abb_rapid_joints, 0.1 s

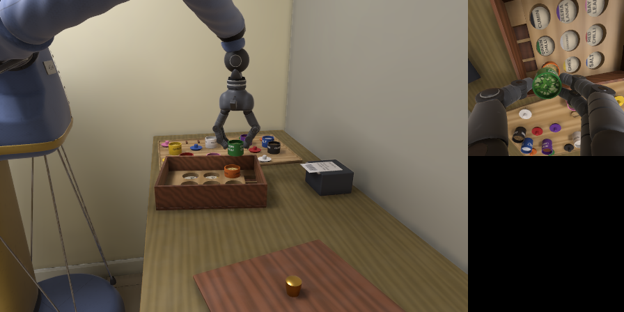R joints 117 43 -122 113 -70 12 5, 714 -269 142, 1 0 -100, -88 48 0, 45, tips 0 -34 176, 15 33 178, -15 33 178. Torso joints 670. Base. Camera 385 -1275 475, 29 90 -34, 95 -30 1
MoveAbsJ [116.8,43.3,-122.3,112.6,-70.4,12.2,5.0], vmax, fine, tool0;
g_MoveTo 45.0;
Set_thumb [0.0,-34.1,176.5];
Set_index [15.2,33.4,177.7];
Set_middle [-15.2,33.3,178.1];
Set_torso [670.3];
Set_base [0.0,0.0,0.0];

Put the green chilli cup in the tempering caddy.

MoveAbsJ [117.7,47.3,-123.7,114.1,-71.3,11.4,2.1], vmax, fine, tool0;
g_MoveTo 30.5;
Set_thumb [0.0,-21.6,173.1];
Set_index [15.2,23.4,175.4];
Set_middle [-15.2,23.0,175.9];
